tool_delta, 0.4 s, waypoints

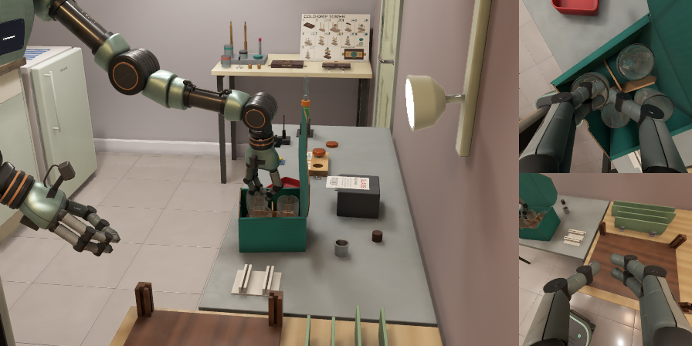R -261 479 843, 77 62 14, 18 0 -98, 13, tips 0 -16 145, 12 15 146, -12 15 147. L 5 621 1300, 4 98 18, 82 8 -57, 2, tips 0 11 145, 12 -8 146, -12 -8 146. Base. Camera 1521, 0 40 92, 100 1 0

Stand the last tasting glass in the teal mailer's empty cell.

R500500500t500501500i500500500m500500500 L497503522500500500498t500485493i500511495m500512495 B500500500
